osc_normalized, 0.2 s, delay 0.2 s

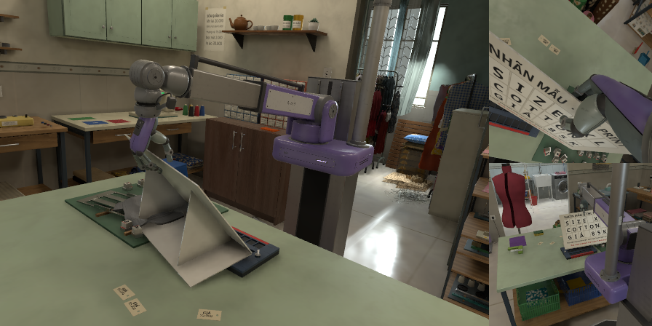R 717 -101 256, -63 12 -77, 73 -23 -64, 25, tips 15 27 121, 21 67 123, 4 68 123, -12 66 120, -28 67 108. Base. Camera 1298 568 518, -79 -55 -27, -59 80 8

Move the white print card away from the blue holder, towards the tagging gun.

[0.000, 0.000, 0.000, 0.000, 0.000, 0.000, 0.71, 0.000, 0.019, 0.000, 0.000, -0.017, 0.000, 0.000, -0.019, 0.001, 0.000, -0.022, 0.000, 0.000, -0.015, 0.000, 0.000, 0.000, 0.000]
